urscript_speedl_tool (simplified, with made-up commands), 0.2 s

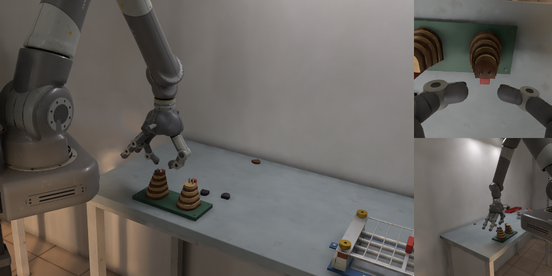R -103 539 1211, 0 100 0, -86 0 51, 35, tips 0 -30 158, 30 123 158, 0 28 160, -30 123 159. Base. Camera 638, 2 35 94, 100 -5 0

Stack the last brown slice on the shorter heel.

speedl(in_tool([-0.236, -0.074, -0.024, 0.00, -0.08, -0.17]), a=5)
rq_move(194)
set_thumb([0.000, 0.000, 0.000])
set_index([0.000, 0.000, 0.000])
set_middle([0.000, 0.000, 0.000])
set_ring([0.000, 0.006, -0.002])
set_base([0.000, 0.000, 0.00])
